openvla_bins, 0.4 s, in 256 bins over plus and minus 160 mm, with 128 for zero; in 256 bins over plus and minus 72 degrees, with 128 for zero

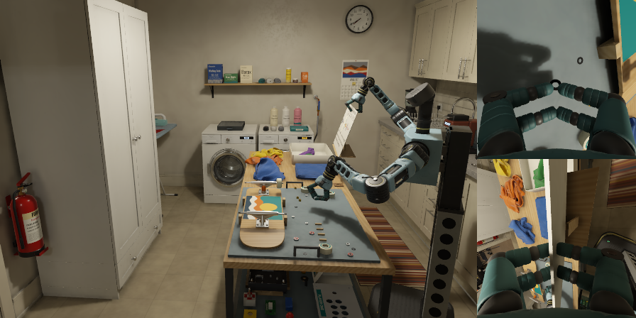R 729 -299 2302, -42 85 32, 89 45 -4, 0, tips 19 -8 107, 19 5 108, -19 6 108, -19 -7 108. L 389 206 1812, -43 84 33, -77 -53 36, 4, tips 19 9 109, 19 -12 110, -19 -7 107, -19 6 107. Base. Camera 738, -1 -96 -26

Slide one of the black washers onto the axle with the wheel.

128 128 128 128 128 128 0 128 128 128 128 128 128 128 128 128 128 128 128 122 115 146 133 120 144 0 128 128 128 128 128 128 128 128 128 128 128 128 128 128 128
